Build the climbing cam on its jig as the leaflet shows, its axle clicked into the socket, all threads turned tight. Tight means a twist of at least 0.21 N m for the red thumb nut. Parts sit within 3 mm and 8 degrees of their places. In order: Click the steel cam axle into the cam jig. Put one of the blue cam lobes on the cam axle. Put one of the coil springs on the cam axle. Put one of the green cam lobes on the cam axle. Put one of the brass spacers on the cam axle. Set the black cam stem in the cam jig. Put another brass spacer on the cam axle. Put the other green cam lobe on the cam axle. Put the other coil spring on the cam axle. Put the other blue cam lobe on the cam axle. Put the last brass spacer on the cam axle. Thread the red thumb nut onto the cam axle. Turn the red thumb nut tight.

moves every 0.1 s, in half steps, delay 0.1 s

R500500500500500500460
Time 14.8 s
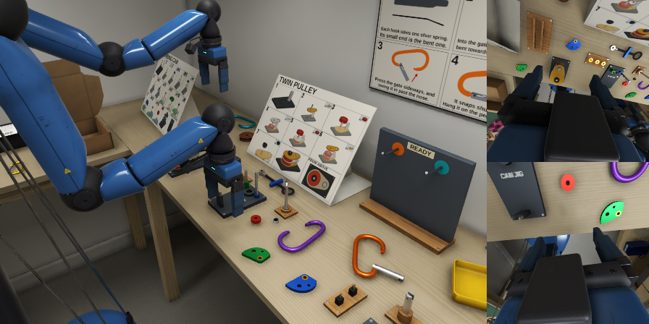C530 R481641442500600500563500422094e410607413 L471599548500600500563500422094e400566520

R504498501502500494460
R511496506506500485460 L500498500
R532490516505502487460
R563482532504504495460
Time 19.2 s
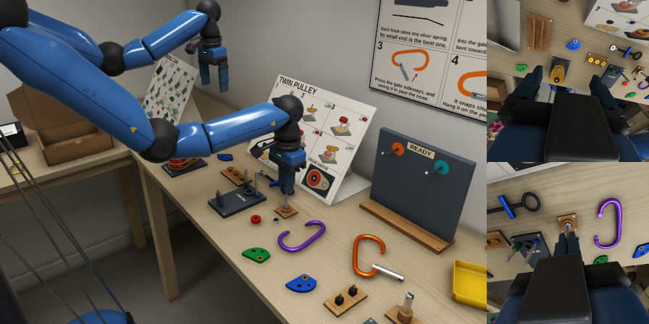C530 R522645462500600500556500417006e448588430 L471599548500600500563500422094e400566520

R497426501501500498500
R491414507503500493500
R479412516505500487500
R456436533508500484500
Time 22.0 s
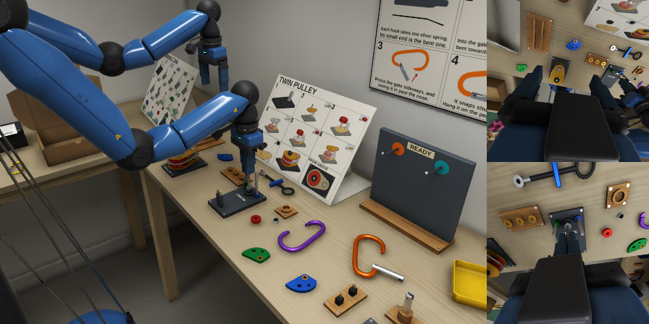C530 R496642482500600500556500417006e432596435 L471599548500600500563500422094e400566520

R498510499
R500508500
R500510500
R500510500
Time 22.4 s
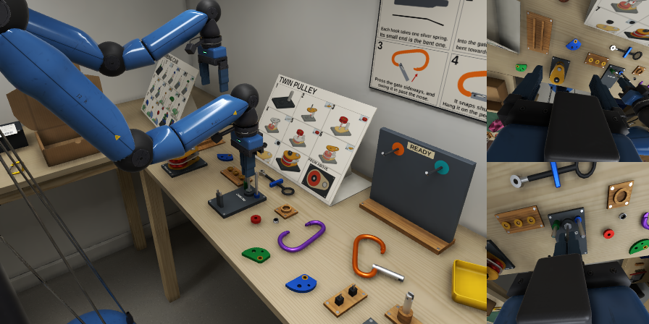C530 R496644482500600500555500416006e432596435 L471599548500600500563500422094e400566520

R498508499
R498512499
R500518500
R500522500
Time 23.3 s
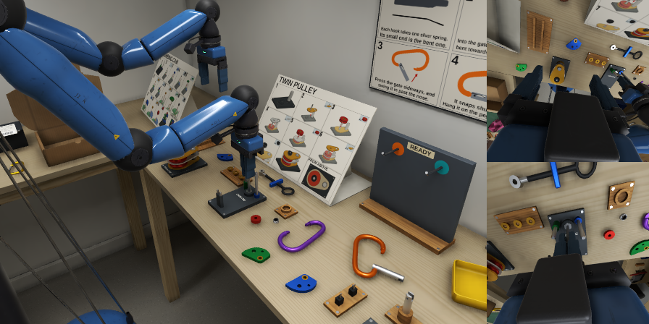C530 R496645482501600500555500416006e432596435 L470599548500600500563500422094e400566520

R498498499
R498492499
R498490499
hold
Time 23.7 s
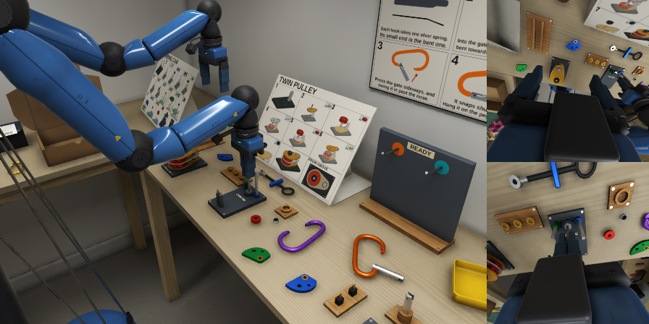C530 R496645482500600500555500416006e432596434 L471599548500600500563500422094e400566520

hold
hold
hold
R498498499
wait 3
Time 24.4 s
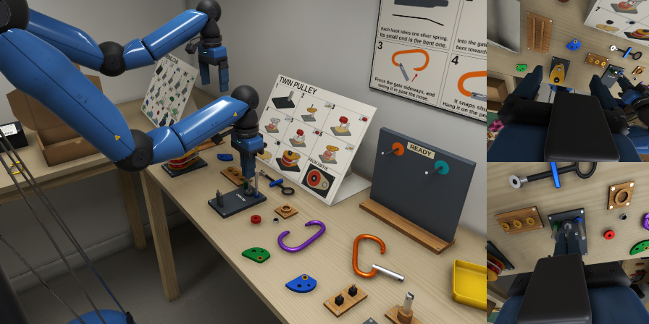C530 R496645482501600500555500416006e432596434 L471599548500600500563500422094e400566520

R500498500500500500500
hold
hold
hold
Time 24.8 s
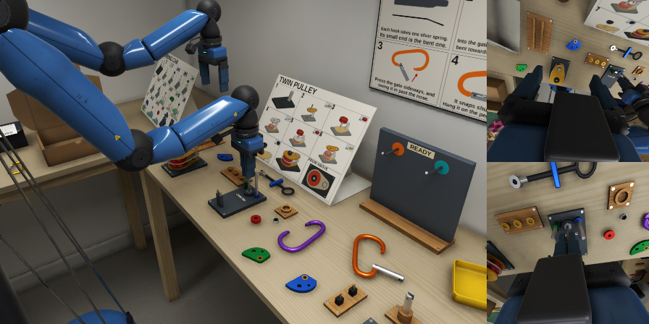C530 R496645482500600500555500416006e432596434 L471599548500600500563500422094e400566520

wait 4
R500500500500500500510
hold
hold
hold
R498498499
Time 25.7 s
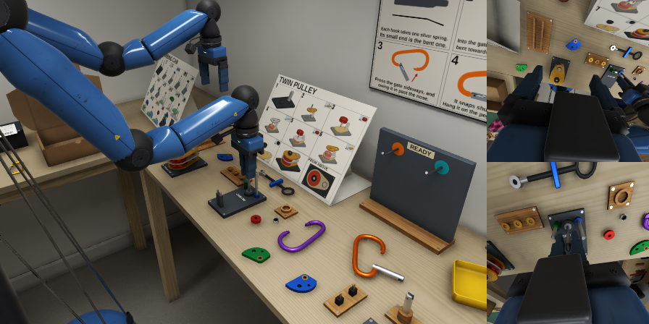C530 R496645482501600500555500416016e432596434 L471599548500600500563500422094e400566520

R498484499
R498468499
R498454499
R500446496499500502537
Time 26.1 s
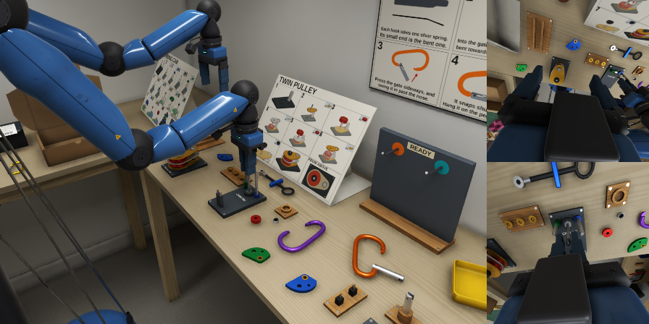C530 R496640482501600500555500416016e432596435 L471599548500600500563500422094e400566520

R511452470500500500500
R523464438501500496500
R528486412504500495500
R532502403504500495500
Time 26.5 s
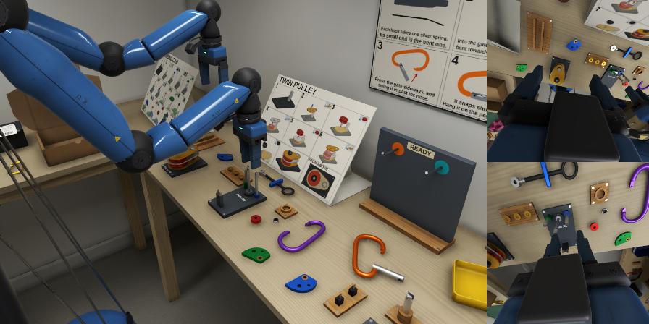C530 R499631473502600501555500416041e433596432 L471599548500600500563500422094e400566520

R533510399502500494500
R535510400502500494500
R534510402503502493500
R534510402503502492500
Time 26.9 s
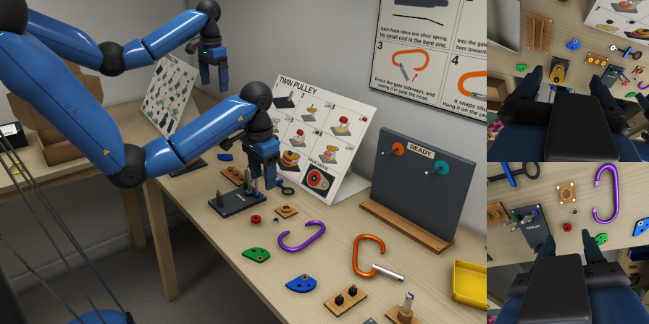C530 R507633451506600504555500416053e432599422 L471599548500600500563500422094e400566520

R534510402502500494500
R532510401502500494500
R535510400503502493500
R535510400502502494500
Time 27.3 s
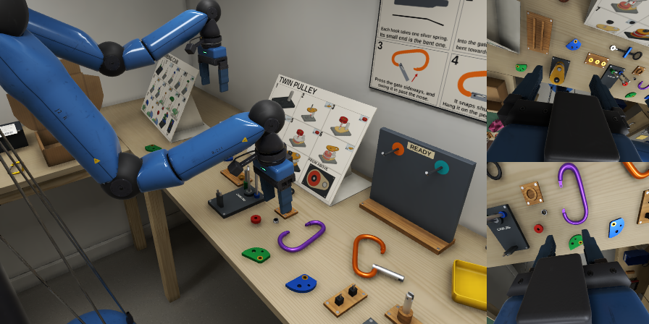C530 R514635429511599507554500416053e432600414 L471599548500600500563500422094e400566520

R534510402504500495500
R534512404505500493500
R532524409503502493500
R529540417
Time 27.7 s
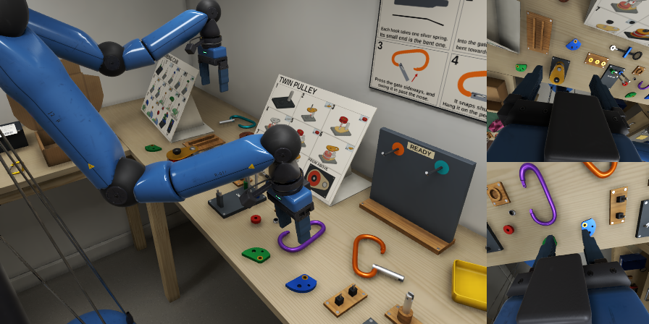C530 R521638410514598510554501416053e434599406 L471599548500600500563500422094e400566520

R520552441501500496500
R509554469
R504544489
R501526498
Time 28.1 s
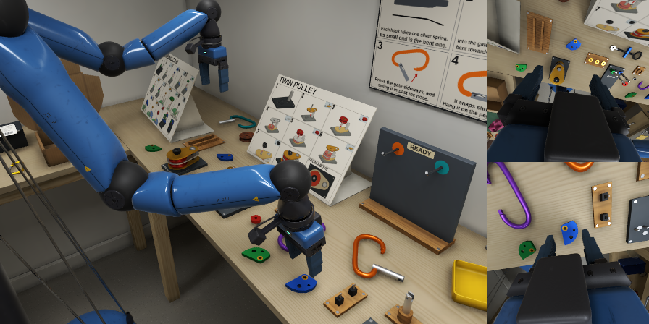C530 R525650396517598512554501416053e436598402 L471599548500600500563500422094e400566520

R500514500
R500508500
hold
hold
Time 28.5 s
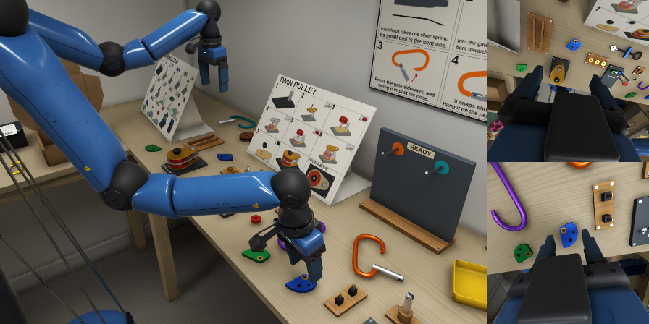C530 R525653396517598511554500416053e436598402 L471599548500600500563500422094e400566520

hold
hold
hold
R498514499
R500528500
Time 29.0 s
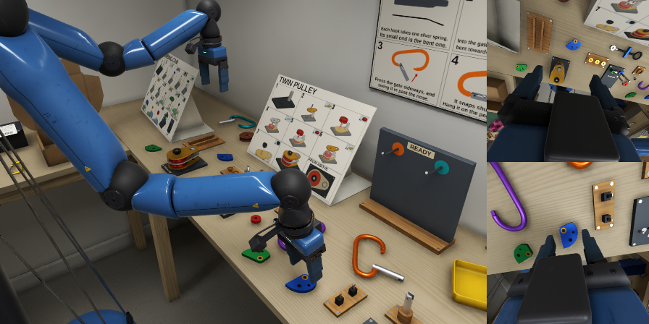C530 R526653396517598511554500416053e436598402 L471599548500600500563500422094e400566520

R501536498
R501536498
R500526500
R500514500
